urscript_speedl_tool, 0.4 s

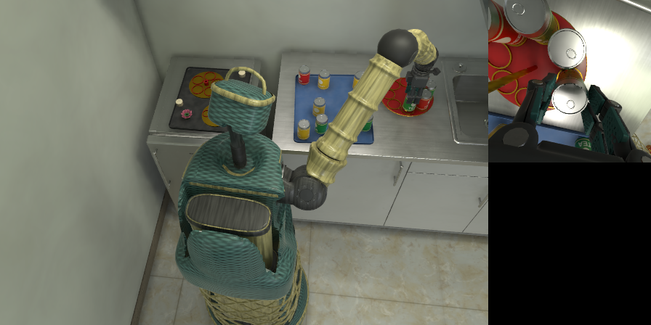R 620 1486 1293, 1 100 0, -11 0 -99, 51. Base. Camera 1602, -6 83 55, 100 8 0

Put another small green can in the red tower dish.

speedl(in_tool([-0.002, 0.001, 0.022, 0.00, 0.00, 0.00]), a=5)
rq_move(162)
set_base([0.000, 0.000, 0.000])
